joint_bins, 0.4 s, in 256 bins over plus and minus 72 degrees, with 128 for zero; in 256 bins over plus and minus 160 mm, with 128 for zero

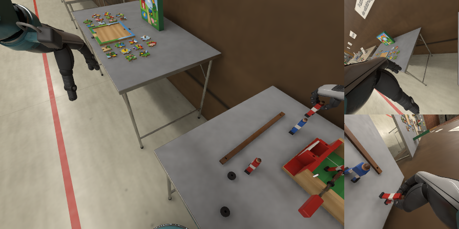R joints 75 54 -70 41 102 -41 -66, 639 -560 91, 20 -32 -93, 84 54 0, 13, tips 15 32 124, 21 60 125, 4 61 125. L joints 86 59 -49 131 71 -103 61, 448 244 319, -3 0 -100, -100 0 3, 96, tips 15 12 123, 21 -106 124, 4 -106 125. Torso joints 266. Base. Camera 161 6 556, 63 5 -77, 8 -100 0

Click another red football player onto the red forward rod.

149 137 120 141 120 113 144 1 128 128 128 128 128 128 128 128 128 128 128 128 128 128 128 128 255 128 128 128 128 128 128 128 128 128 128 128 128 128
